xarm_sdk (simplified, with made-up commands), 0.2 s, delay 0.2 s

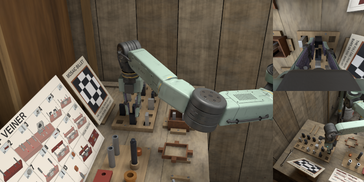R 748 -22 80, 0 0 -100, 100 1 0, 24. Base. Camera 541 889 675, 18 -86 -48, -98 -18 -4
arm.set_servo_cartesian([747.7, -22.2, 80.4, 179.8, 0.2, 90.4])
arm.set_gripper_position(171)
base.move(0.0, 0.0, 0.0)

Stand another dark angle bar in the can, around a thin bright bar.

arm.set_servo_cartesian([747.7, -22.2, 86.4, 179.8, 0.2, 90.4])
arm.set_gripper_position(3)
base.move(0.0, 0.1, 0.0)
